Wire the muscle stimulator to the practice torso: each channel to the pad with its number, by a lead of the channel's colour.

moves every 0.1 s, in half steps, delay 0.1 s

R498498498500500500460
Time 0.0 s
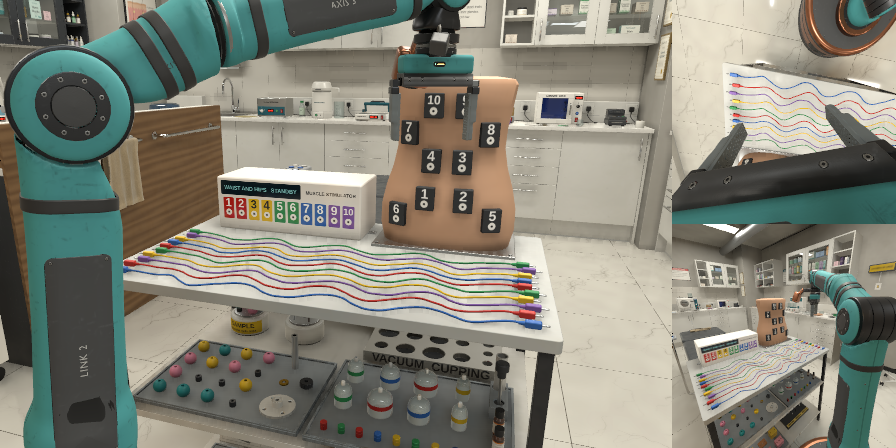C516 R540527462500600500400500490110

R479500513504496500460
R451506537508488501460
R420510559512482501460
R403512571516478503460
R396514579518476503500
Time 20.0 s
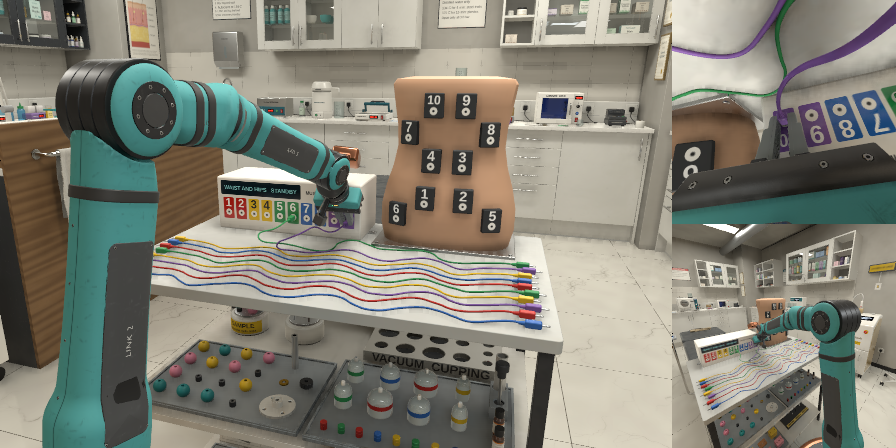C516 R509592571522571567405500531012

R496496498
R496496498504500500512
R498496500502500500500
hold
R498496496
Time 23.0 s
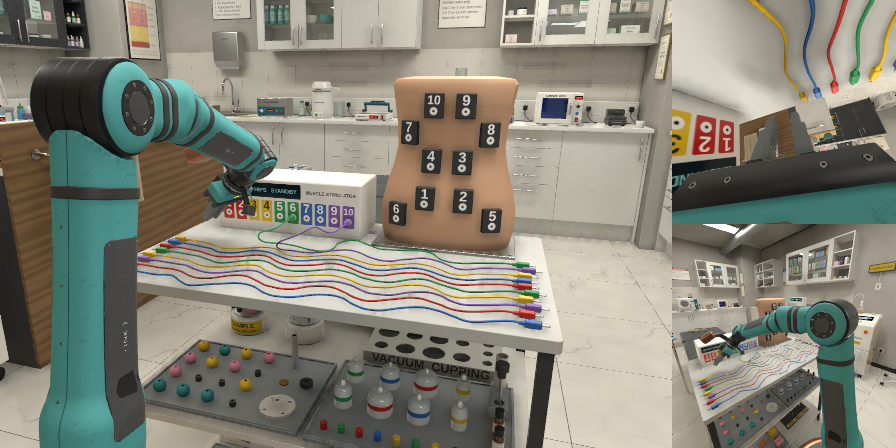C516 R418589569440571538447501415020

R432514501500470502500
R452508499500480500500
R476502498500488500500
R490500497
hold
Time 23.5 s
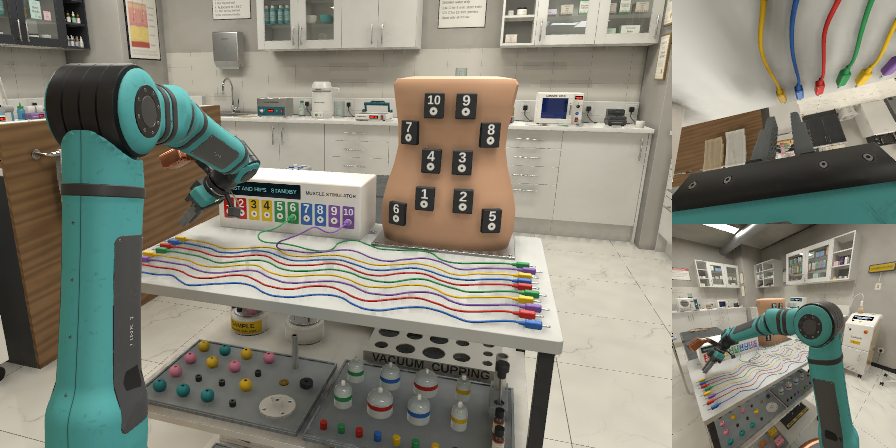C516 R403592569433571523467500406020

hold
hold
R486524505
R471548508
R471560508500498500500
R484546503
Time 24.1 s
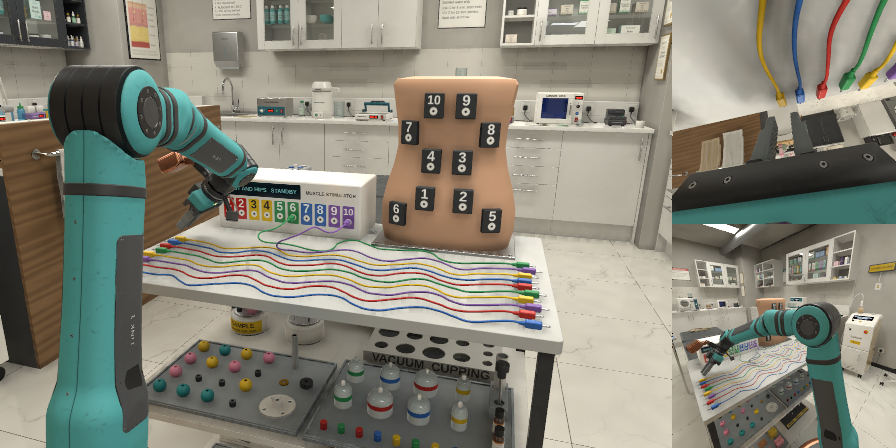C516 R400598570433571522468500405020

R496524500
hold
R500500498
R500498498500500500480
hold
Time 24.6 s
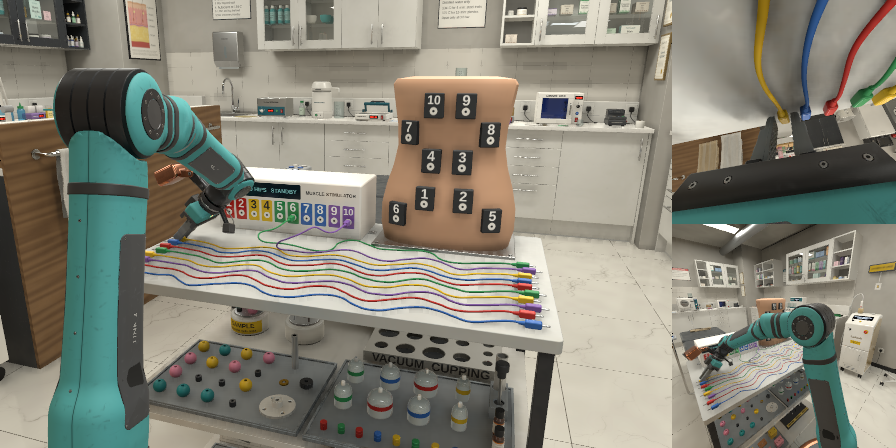C516 R399603571433571522469500405020

hold
hold
R500492498500502500500
R508462499500512500500
R518432497500524500500
R530420496500534500500
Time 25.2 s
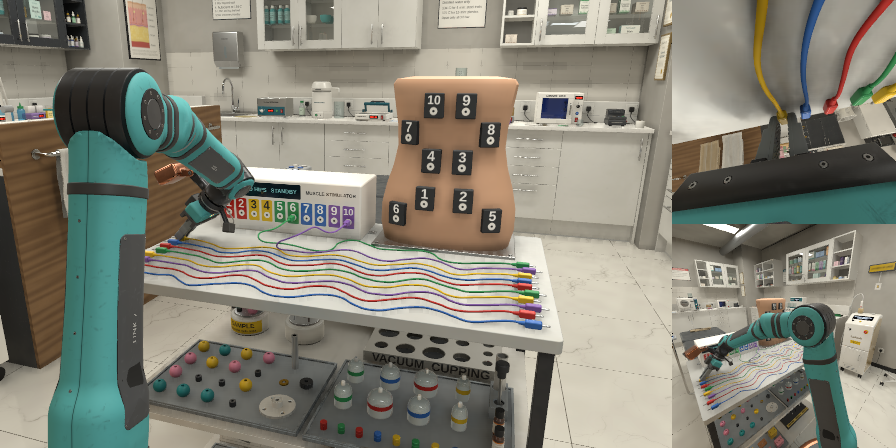C516 R400600571434571525465499406012

R538430497502540500500
R544450499502544500500
R546464499502546498500
R548474499500546498500
R548476499500546498500
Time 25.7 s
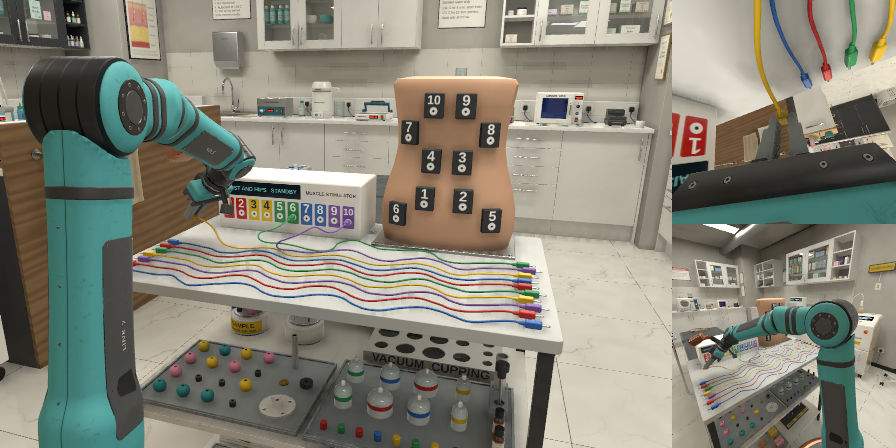C516 R408587571443570543439499421012

R548478497500546500500
R548480497502546500500
R548482495502546498500
R548486495500546498500
R548488495500546498500
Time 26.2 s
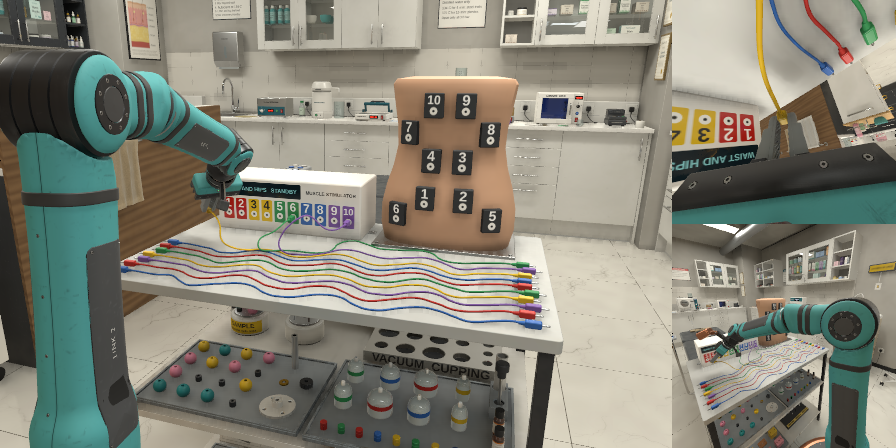C516 R421583571465570562413499451012

R548492495500546498500
R548492495500546498500
R546494495500546498500
R547496493500546498500
R547500493500546498500
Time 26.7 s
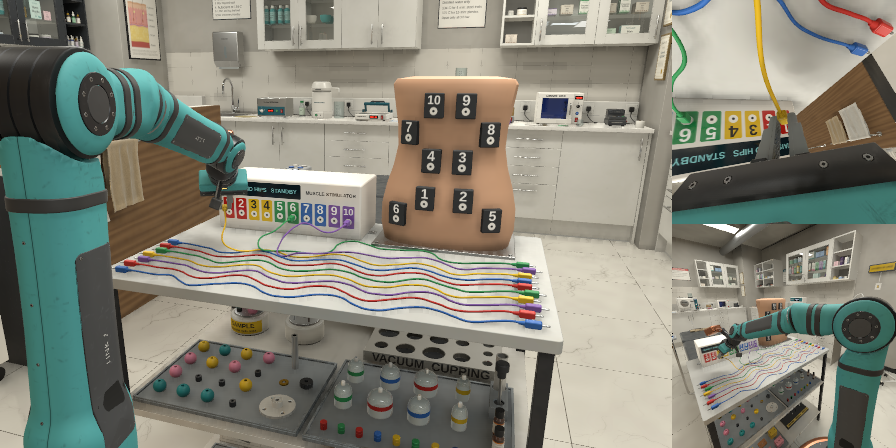C516 R432581570490571570401500486012

R547500493500546500500
R547502493500546500500
R544520499500544498500
R541540509500540498500
R534556530500528498500
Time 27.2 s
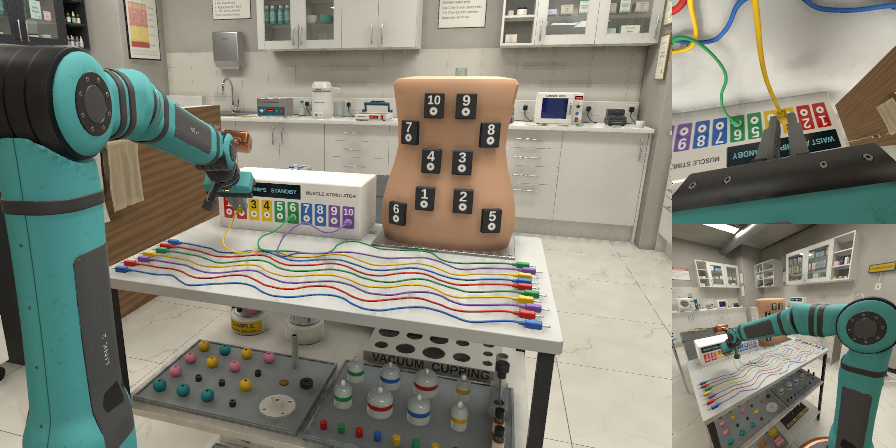C516 R442583569512571569402500518012

R527556546500516500500
R519538545
R514514535
R507498519
hold
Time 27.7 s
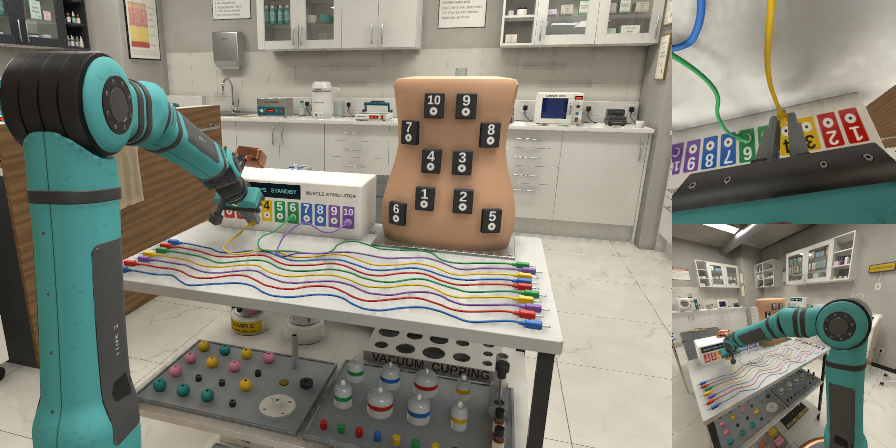C516 R448593578522571567405500531012

hold
hold
hold
R511494511
R520490523502500498500
R522492532
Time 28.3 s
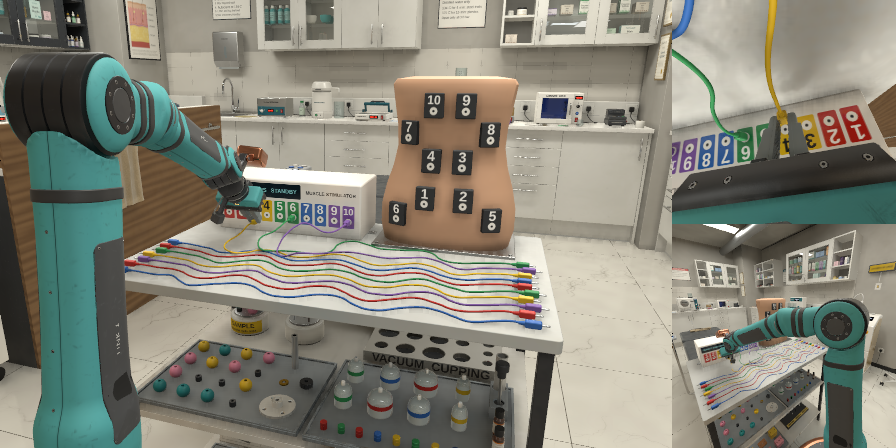C516 R449593579522571567405500531012

R514494529
R508496525
R507496521
R507496521
R506498522
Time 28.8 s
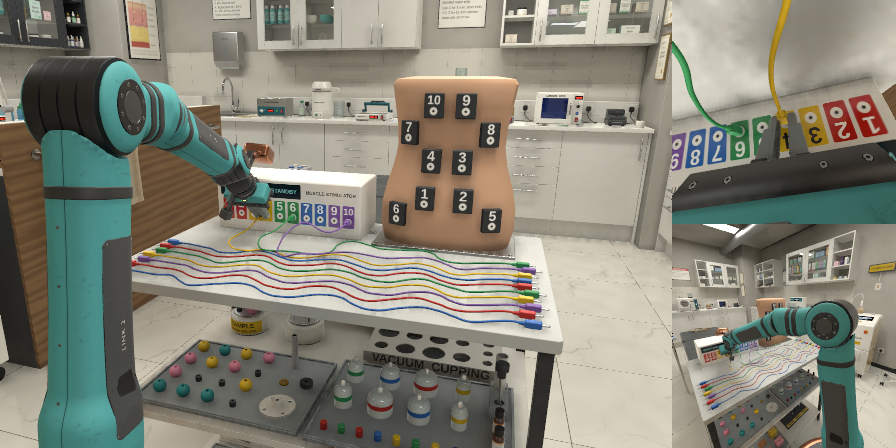C516 R452592586522570568405500531012

R508496525502498500500
R508496525
R506498522
hold
hold
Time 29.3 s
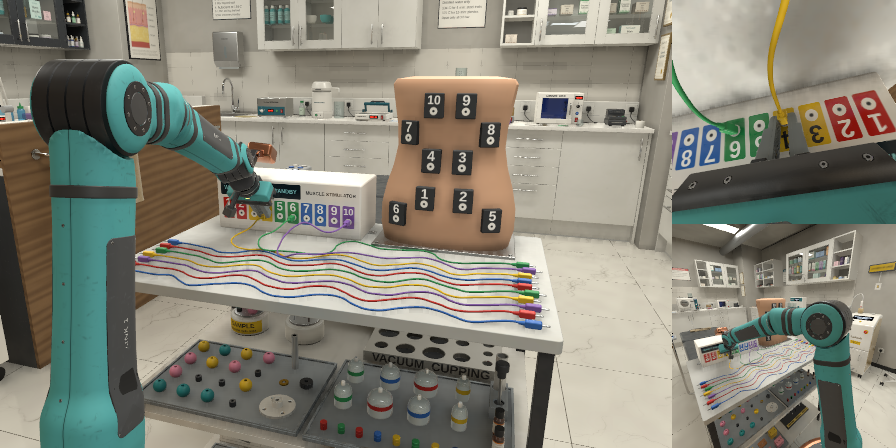C516 R453592589521571567405500530012

R501498508
R500498500
R498498498
R500498498504500500512
R500496500502500500500
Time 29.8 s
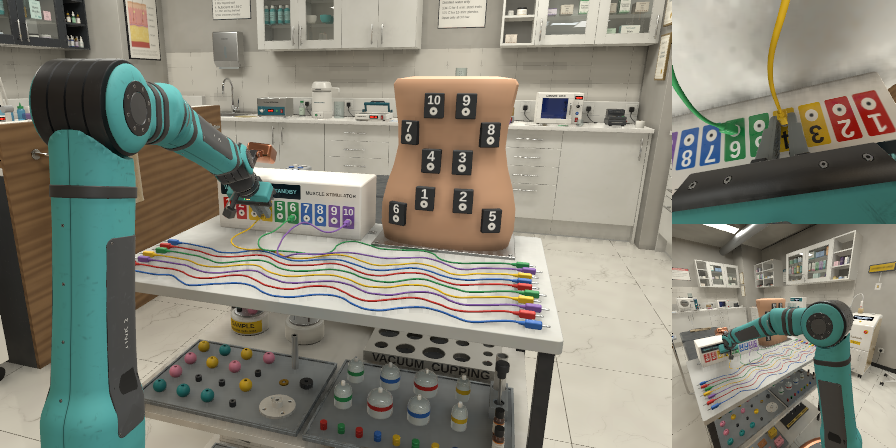C516 R453592589522570568405500530015

hold
R498496498
R496492494
R495476484
R490452471
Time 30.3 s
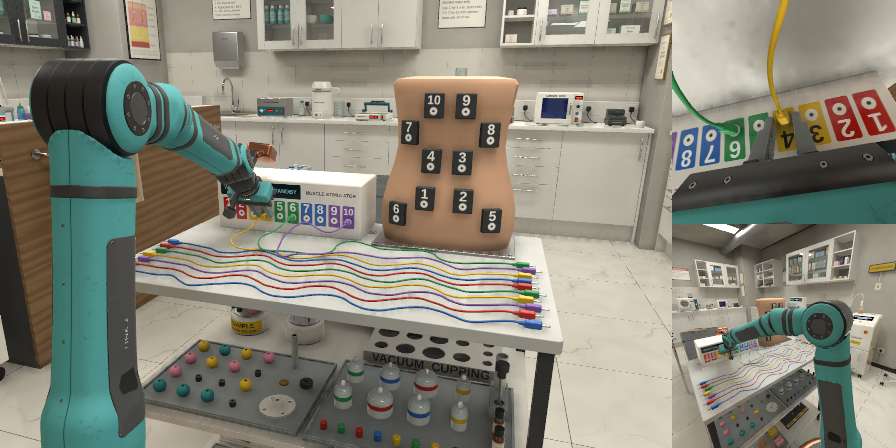C516 R453592589522570568405500530024

R477430456500492500497
R465422451500482500500
R455444459500470500500
R450476472500462500500
R447500482500456500500
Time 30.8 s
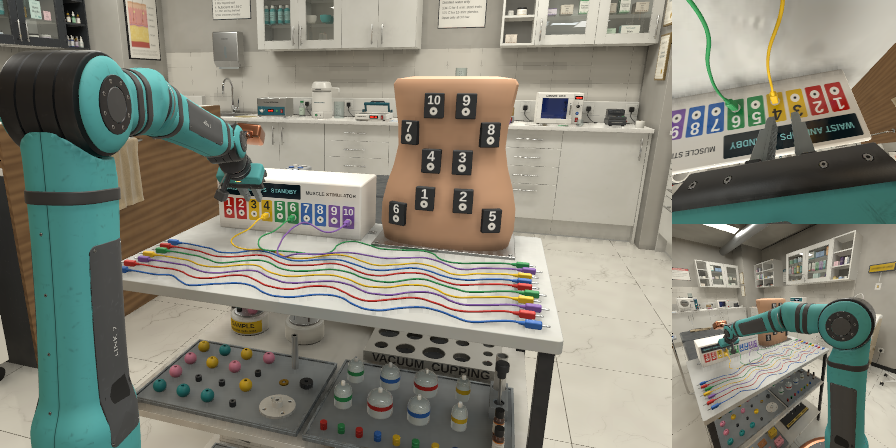C516 R446579580513570570402500518021

R447506484500454500500
R447504482500454502500
R447504480500454502500
R447506482500454502500
R447508480500454500500
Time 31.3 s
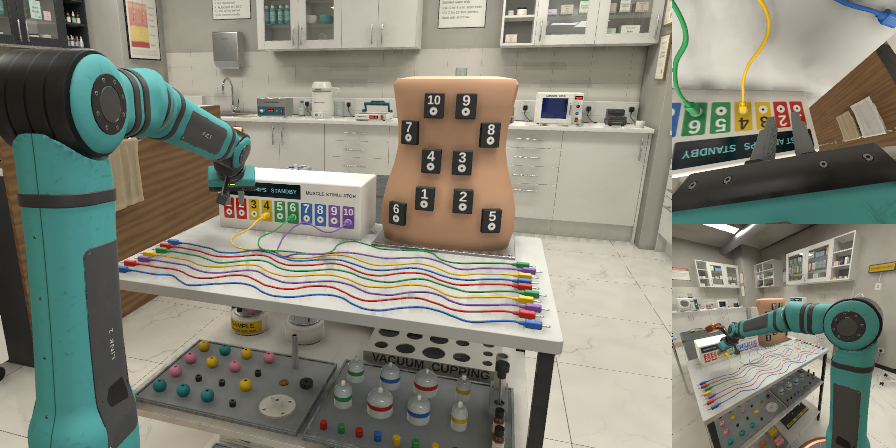C516 R434580576488570570402500482021

R447510480500454500500
R447510480500454502500
R449512480500454502500
R449514478500454502500
R449516478498454500500
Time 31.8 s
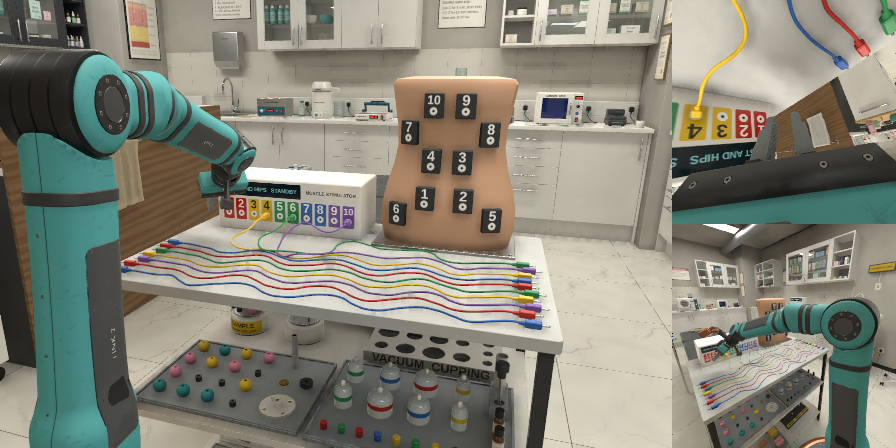C516 R421583572461570560416501445021

R449518478498454500500
R449520478498452500500
R450522476500452502500
R450520474500454502500
R452522475498456500500
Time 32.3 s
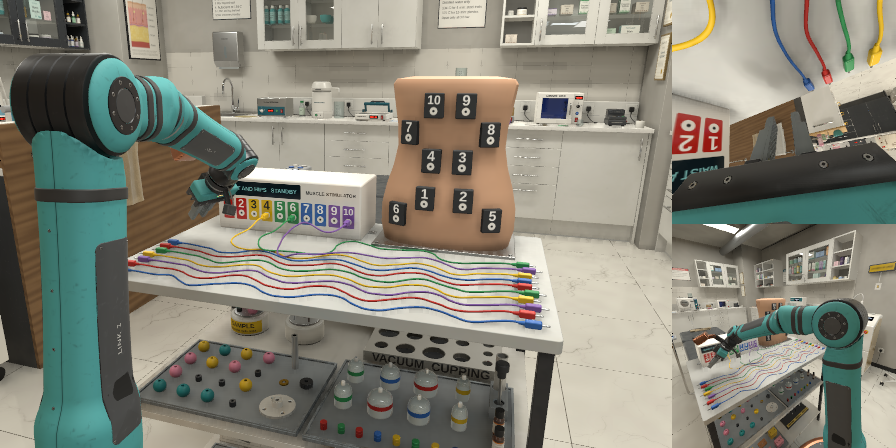C516 R411588567444570544439501421021

R455520477498458500500
R461518479498462500500
R469512484500470500500
R479508489500478500500
R488502493
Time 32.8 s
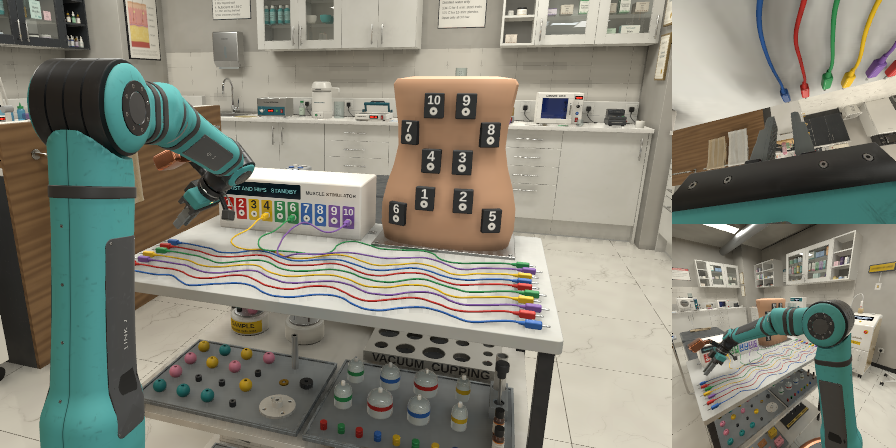C516 R402592563434571525465501406021

hold
R498498498
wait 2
R484524503
R470548506498498500500
R470558506
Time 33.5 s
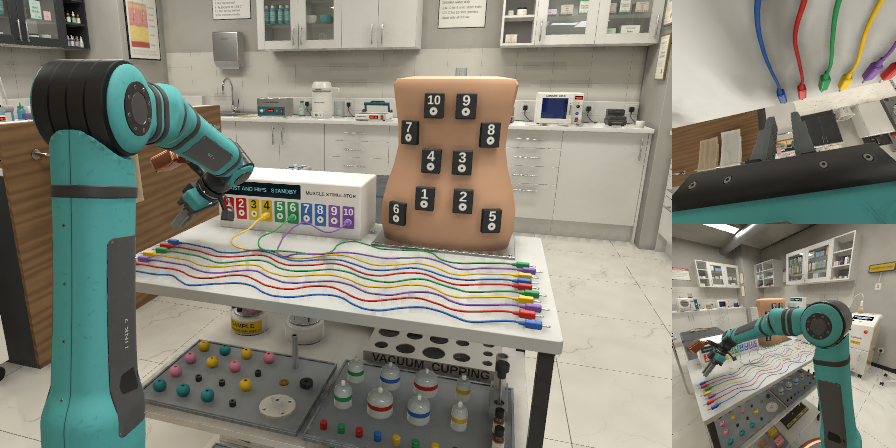C516 R399595563433571523468500405021

R484546503
R494524500
R498508498
hold
R500498498500500500479
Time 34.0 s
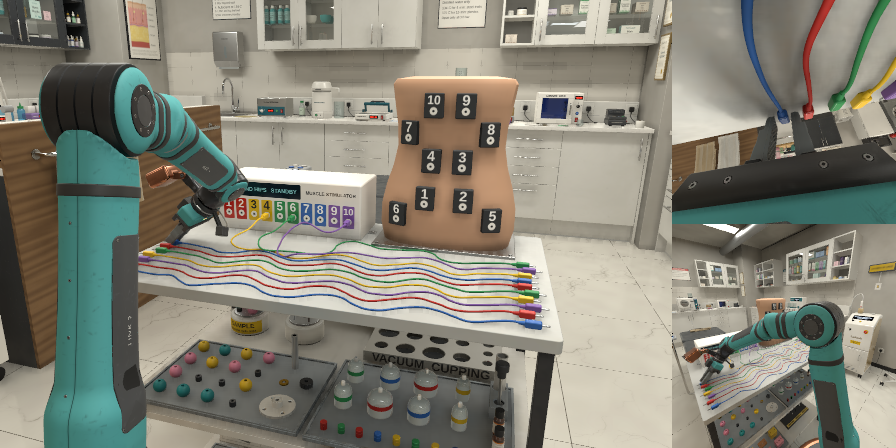C516 R396603564433571522469499405021

hold
hold
hold
R500492498500502500500
R508462497500512500500
R517428491502524500500
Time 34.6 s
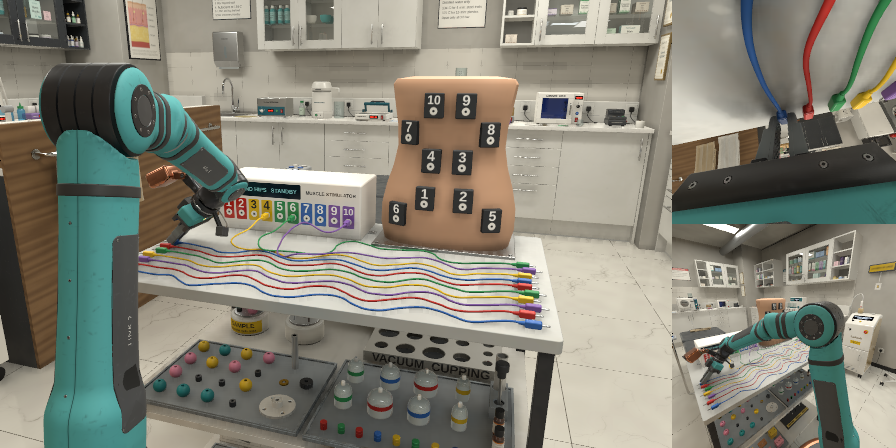C516 R396603564433571522468499405012

R528408478502534500500
R535412464502540500500
R539426453500544500500
R540438445500546500500
R544446445500546498500
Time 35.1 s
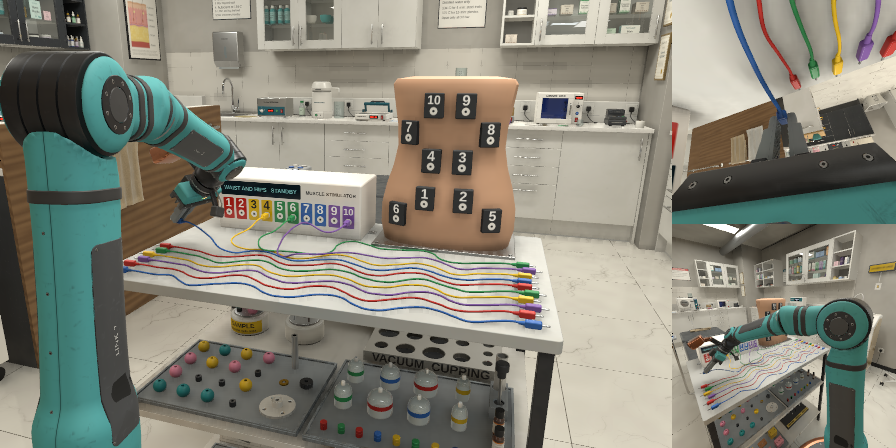C516 R403586559440570538445499416012

R548452449500546498500
R555460460500546498500
R562470468500546498500
R573478481502546498500
R581486492500546498500
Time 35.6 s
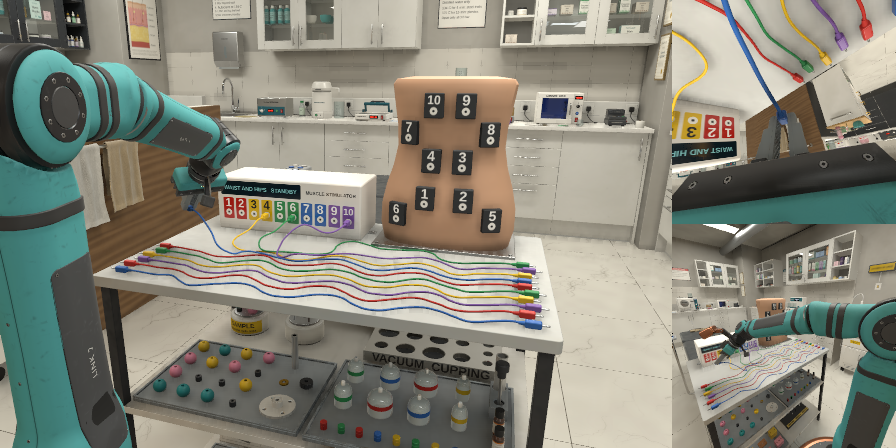C516 R416575548461571559417499445012

R588494502500546498500
R595502511500546498500
R603508519500546498500
R607514525500546498500
R610518530500546498500
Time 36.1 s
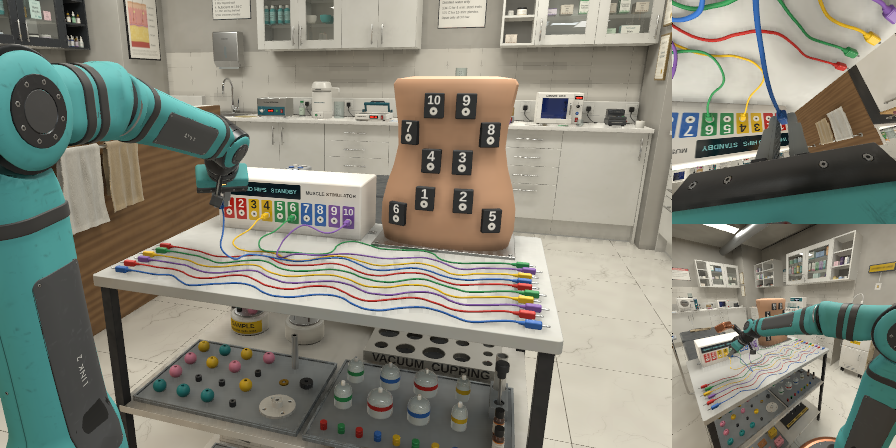C516 R435575549482571568403499475012

R612520530500546498500
R614518530500546498500
R612520530500546498500
R606536533500544498500
R594554539500540498500
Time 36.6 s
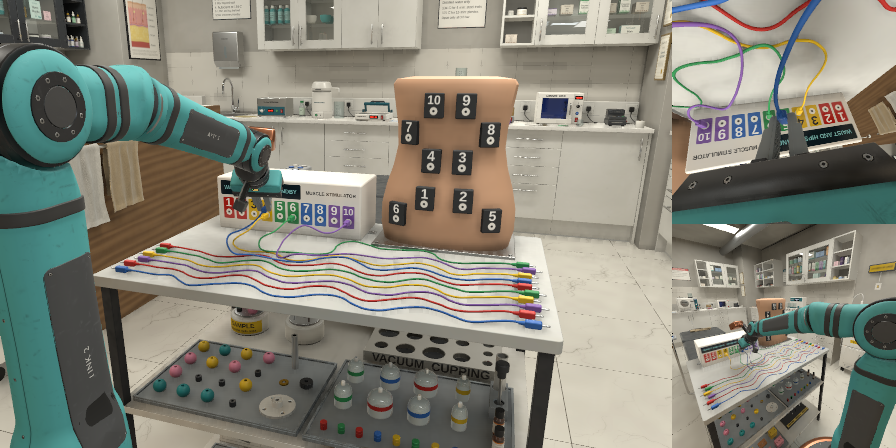C516 R461580556507571570401499511012

R567566547500528498500
R542564553500516498500
R523544550
R513520539
R506502522
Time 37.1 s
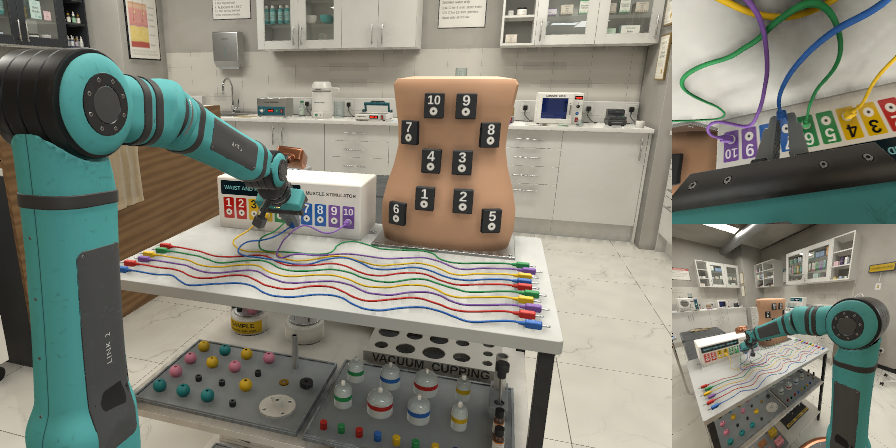C516 R476593568522571567405500531012

hold
hold
hold
hold
R509494511
R518490523502500498500
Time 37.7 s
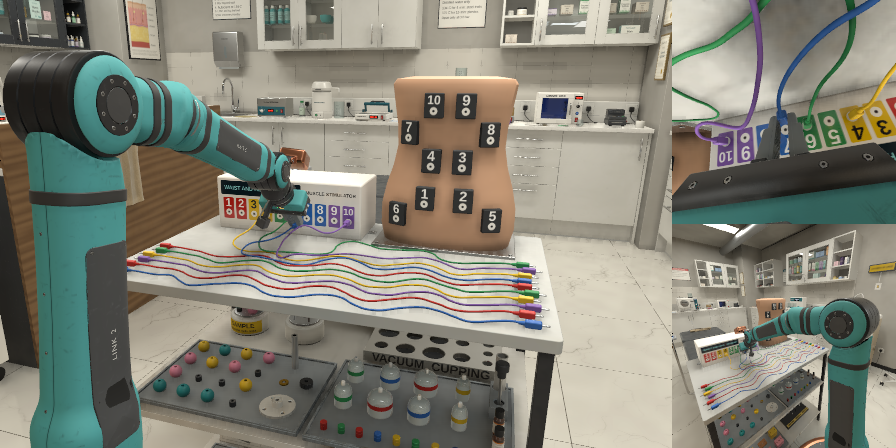C516 R477593570522571567405500531012

R520490531
R514494529
R508494523
R507496521
R505496520
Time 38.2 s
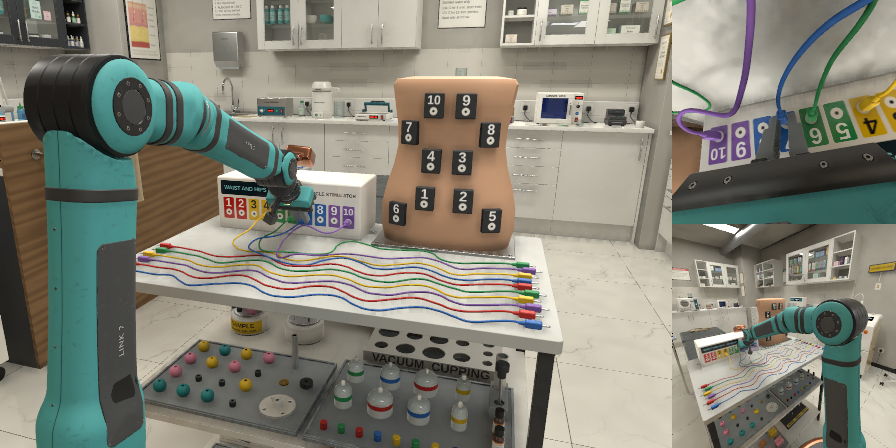C516 R480592577522570568405500531012

R504496522
R506496524
R506496524
R506498522
hold
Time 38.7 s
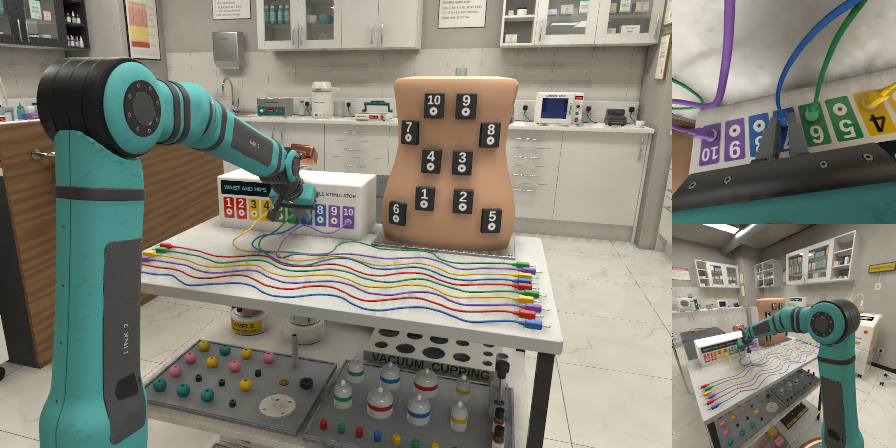C516 R481592580522571567405500531012

hold
R502498506
R498498500
R498498498
R498496498502500500512
hold
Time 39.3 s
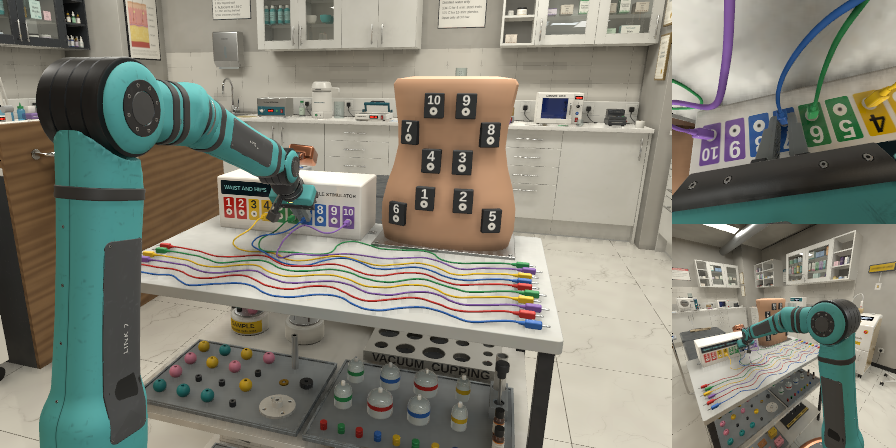C516 R481592580522571567405500531012

hold
hold
R498494496
R495476486
R488454473502498500500
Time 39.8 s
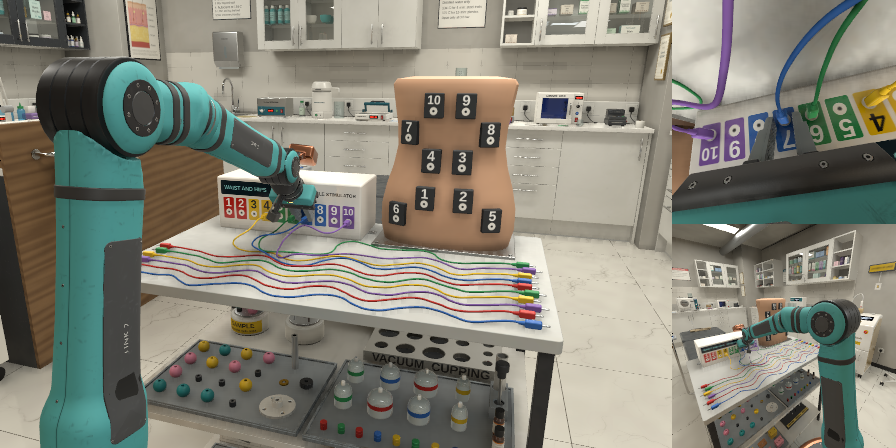C516 R481592580522570568405500531024

R471428458502492500500
R455422451500484500500
R437444458500470500500
R424476471500460500500
R417500482500456500500
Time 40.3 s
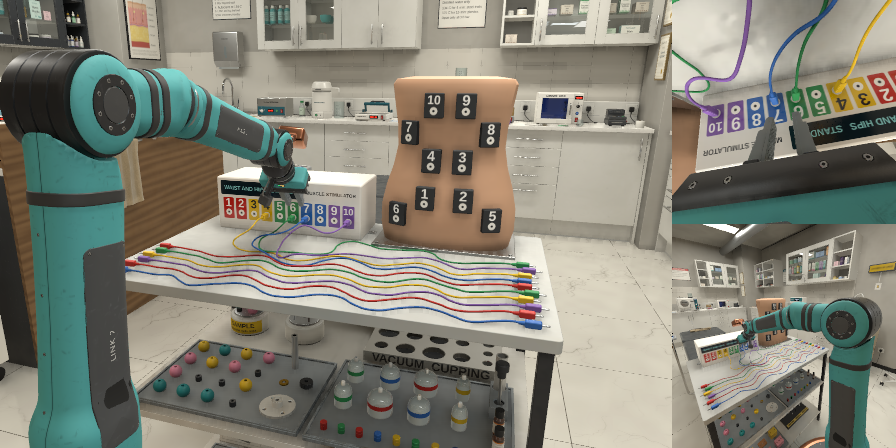C516 R474579572516570570402500522024

R415504486500454500500
R415504484500454500500
R415504484500454502500
R415506482500454502500
R415508482500454502500
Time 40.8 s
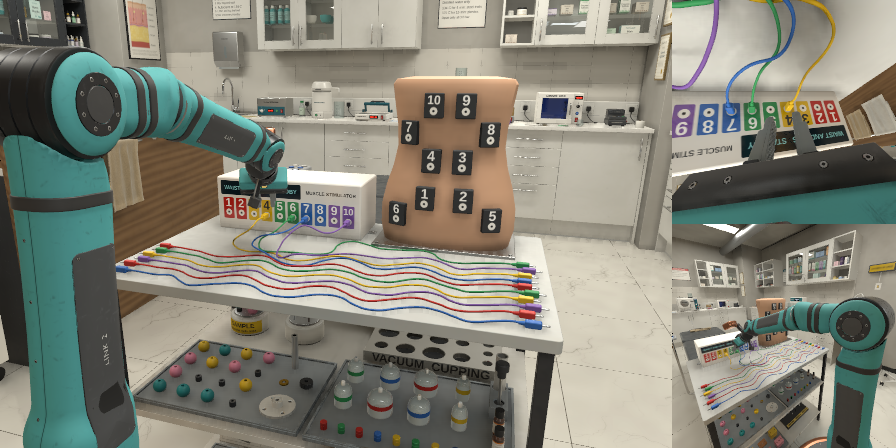C516 R455580568491570571401501486024

R415510482500452500500
R415512482500452500500
R415514482500454502500
R417516480498454502500
R417516478498454502500
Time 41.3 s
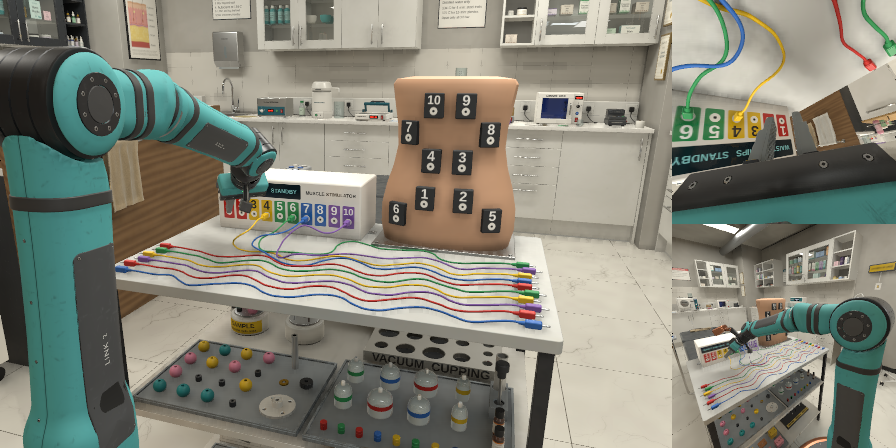C516 R436583564466570563412501452024

R417518478498452502500
R417520478500454502500
R417522478500454500500
R419522478500454500500
R421522477498454500500
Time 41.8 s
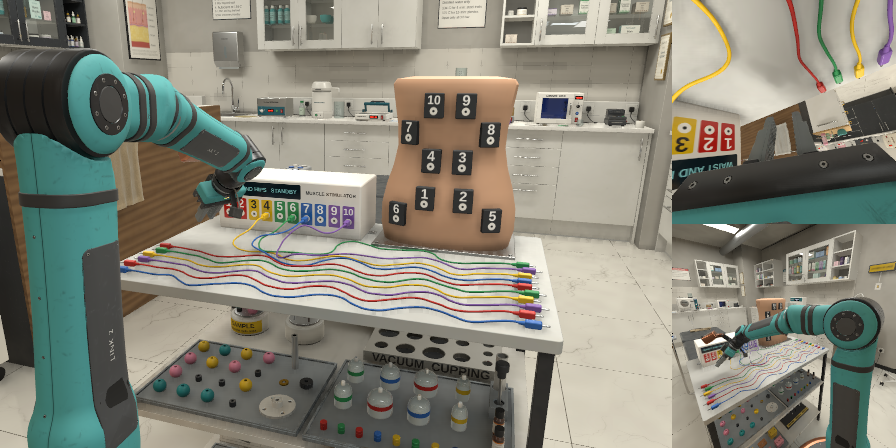C516 R417587560446570546435501424024

R425520479498456502500
R433518479498460502500
R447514484500468502500
R463510487500478500500
hold
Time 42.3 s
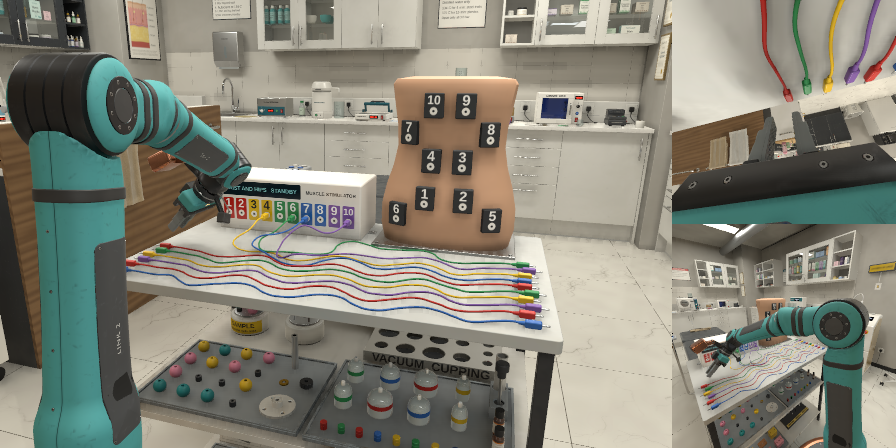C516 R401592556434571526463500407024

hold
hold
R482524503498498500500
R467548508
R467558508
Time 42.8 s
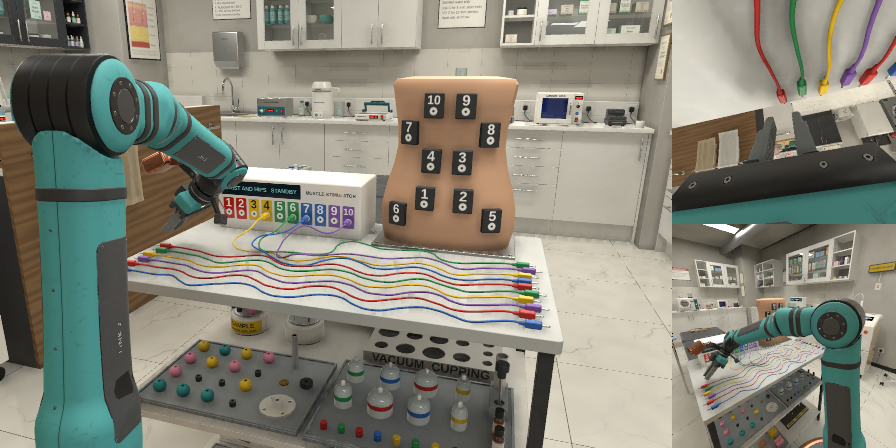C516 R398593555433571523468500405024

R482546503
R494526498
hold
hold
hold
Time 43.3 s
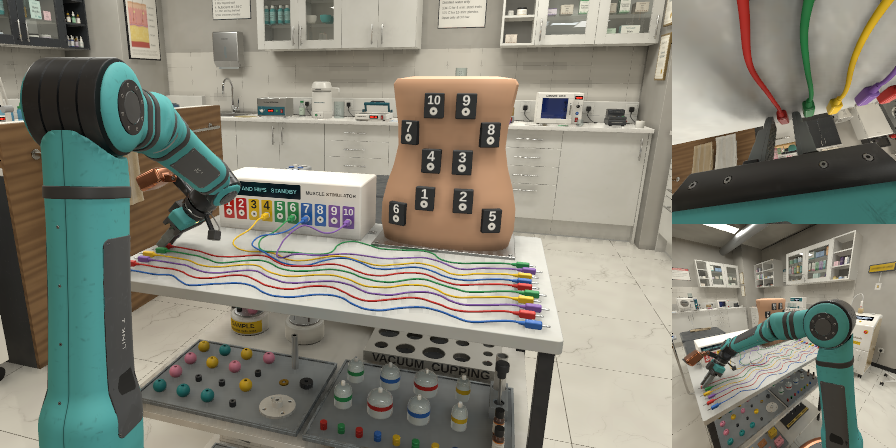C516 R393603556433571522469500405024

R500498500500500502476
hold
R500498498500500500500
hold
R504478498500506500500
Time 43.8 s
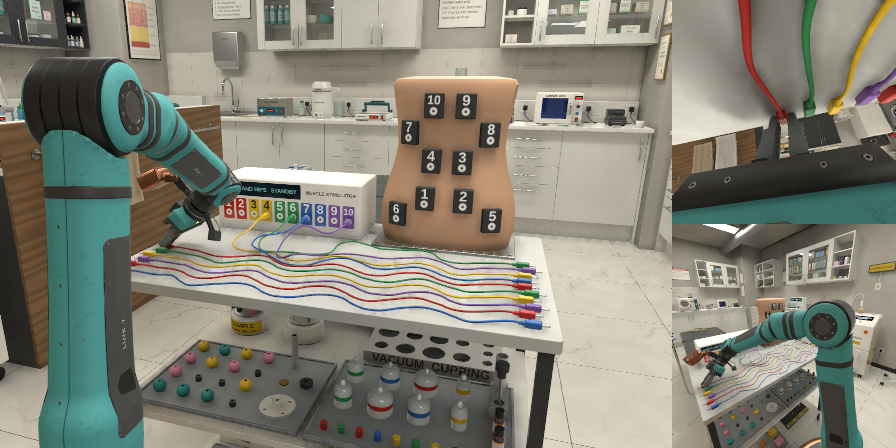C516 R393603556433571522469499405012

R512444499500518500500
R518422503500530500500
R521422509502538500500
R523442518502542500500
R522460524502546498500
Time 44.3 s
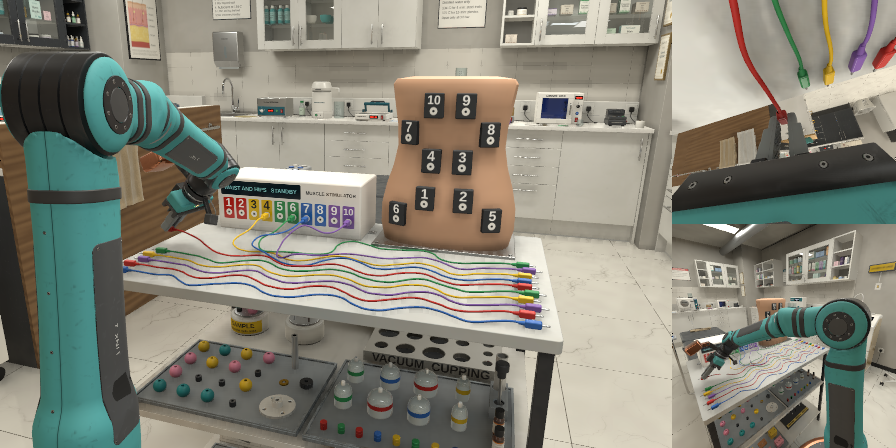C516 R397591558438571534451499413012

R522472526500546498500
R522474526500546500500
R524476526502546500500
R522478526502546498500
R522482526502546498500
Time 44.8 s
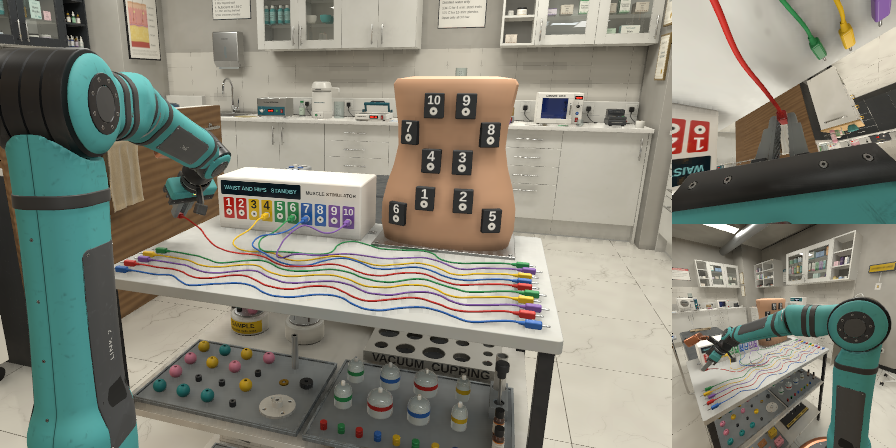C516 R403584565456571556421499439012

R522484524502546498500
R525488522500546500500
R523490522500546500500
R523492522500546498500
R525494520502546498500
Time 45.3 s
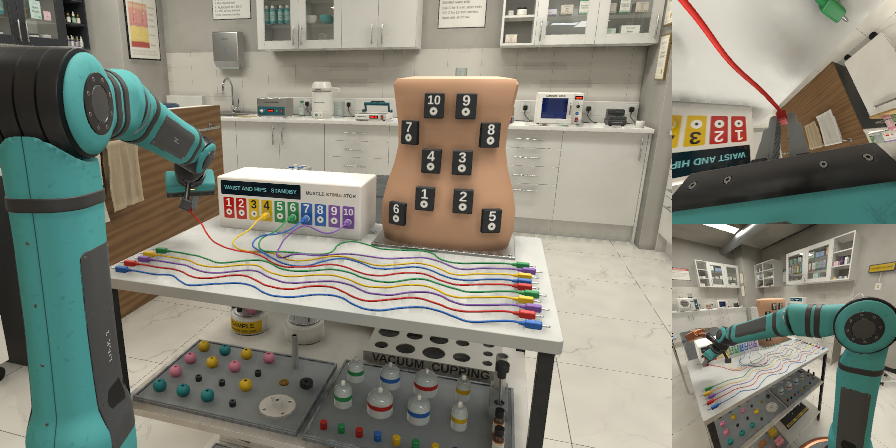C516 R408582570477571567405499468012

R523494518502546498500
R525496518500546500500
R523498518500546500500
R525500518500546498500
R525510520502544498500
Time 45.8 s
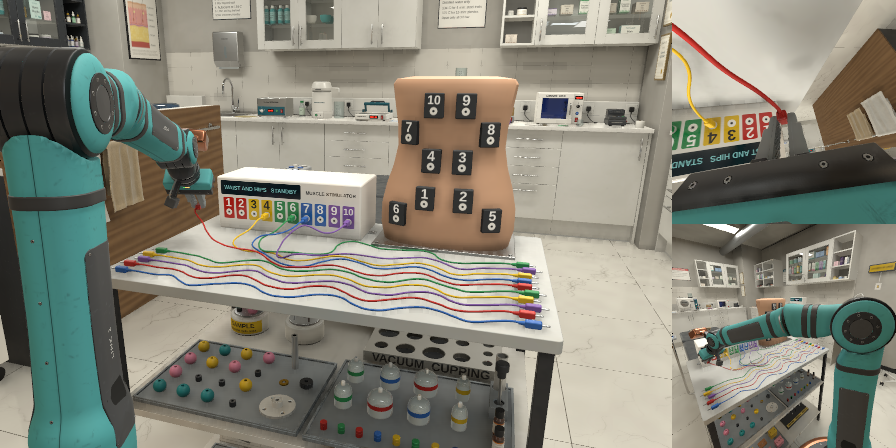C516 R413582574502571570400499504012

R524530524500544498500
R526550536500536500500
R523558548500522500500
R521546550
R517524541
